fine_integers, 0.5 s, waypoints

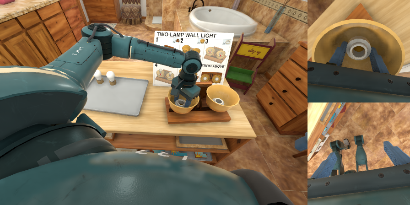R 340 -181 284, 0 0 -100, 0 -100 0, 110. L 463 174 81, 0 -1 -100, 25 97 0, 53. Base. Head 38 49. Camera 91 48 512, 52 40 -75, 61 -79 0
33991,-18057,28406,-31413,-3,-9,11000,46303,17364,8131,3991,31107,-83,5253,0,0,0,6560,8538

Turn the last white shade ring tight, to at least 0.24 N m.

33993,-18036,28346,-31410,7,-4,11000,46349,17379,8139,8596,30078,82,6253,-11,11,1,6558,8536
